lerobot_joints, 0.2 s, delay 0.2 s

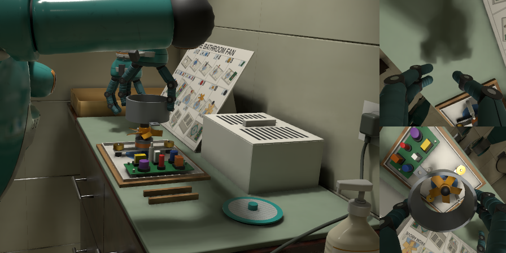R joints 109 34 -67 102 95 -96 -48, 409 29 151, 0 0 -100, -75 66 0, 98, tips 0 -59 146, 12 56 147, -12 56 147. L joints 82 80 -60 124 -89 87 30, 405 248 84, 0 0 -100, 83 -56 0, 33, tips 0 26 146, 12 -25 147, -12 -25 147. Torso joints 436. Base. Camera 128 -963 362, 36 90 -25, 93 -35 6
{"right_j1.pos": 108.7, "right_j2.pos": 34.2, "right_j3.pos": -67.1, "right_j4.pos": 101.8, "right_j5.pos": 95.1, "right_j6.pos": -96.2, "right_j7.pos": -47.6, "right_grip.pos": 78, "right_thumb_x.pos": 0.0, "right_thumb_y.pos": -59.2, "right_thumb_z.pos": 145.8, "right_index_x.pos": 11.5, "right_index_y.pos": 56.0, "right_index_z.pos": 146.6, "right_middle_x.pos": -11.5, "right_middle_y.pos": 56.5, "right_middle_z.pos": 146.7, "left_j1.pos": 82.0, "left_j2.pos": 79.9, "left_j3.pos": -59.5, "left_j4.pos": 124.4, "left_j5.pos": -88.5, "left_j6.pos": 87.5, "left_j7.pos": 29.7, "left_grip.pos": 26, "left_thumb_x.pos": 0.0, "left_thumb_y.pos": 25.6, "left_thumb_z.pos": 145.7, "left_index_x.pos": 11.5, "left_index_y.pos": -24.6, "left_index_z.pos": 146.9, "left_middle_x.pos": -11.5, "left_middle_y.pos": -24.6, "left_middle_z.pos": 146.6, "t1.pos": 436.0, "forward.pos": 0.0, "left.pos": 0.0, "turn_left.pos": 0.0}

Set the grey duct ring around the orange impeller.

{"right_j1.pos": 105.6, "right_j2.pos": 33.0, "right_j3.pos": -69.2, "right_j4.pos": 102.8, "right_j5.pos": 91.4, "right_j6.pos": -93.7, "right_j7.pos": -47.4, "right_grip.pos": 66, "right_thumb_x.pos": 0.0, "right_thumb_y.pos": -41.5, "right_thumb_z.pos": 146.8, "right_index_x.pos": 11.5, "right_index_y.pos": 41.3, "right_index_z.pos": 147.6, "right_middle_x.pos": -11.5, "right_middle_y.pos": 41.8, "right_middle_z.pos": 147.6, "left_j1.pos": 82.0, "left_j2.pos": 79.9, "left_j3.pos": -59.5, "left_j4.pos": 124.4, "left_j5.pos": -88.5, "left_j6.pos": 87.4, "left_j7.pos": 29.6, "left_grip.pos": 27, "left_thumb_x.pos": 0.0, "left_thumb_y.pos": 25.7, "left_thumb_z.pos": 145.7, "left_index_x.pos": 11.5, "left_index_y.pos": -24.7, "left_index_z.pos": 146.8, "left_middle_x.pos": -11.5, "left_middle_y.pos": -24.9, "left_middle_z.pos": 146.5, "t1.pos": 436.0, "forward.pos": 0.0, "left.pos": 0.0, "turn_left.pos": 0.0}
